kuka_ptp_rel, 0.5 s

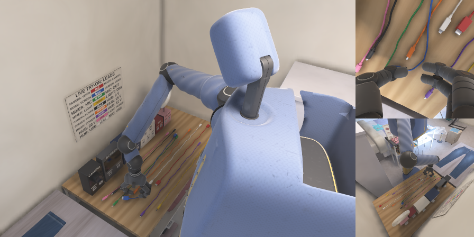R joints 70 49 -114 118 -59 -32 -39, 504 -265 36, 4 -1 -100, -97 -22 -3, 28, tips 0 -26 158, 15 25 160, -15 25 160. Torso joints 913. Base. Camera 96 514 1234, 19 -76 -61, -96 -28 4

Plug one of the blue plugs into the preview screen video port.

PTP_REL {A1 -1.15, A2 -1.78, A3 1.44, A4 -0.12, A5 -3.25, A6 -3.78, A7 23.47}
GRIP(29.0)
SET_torso({t1 0.8})
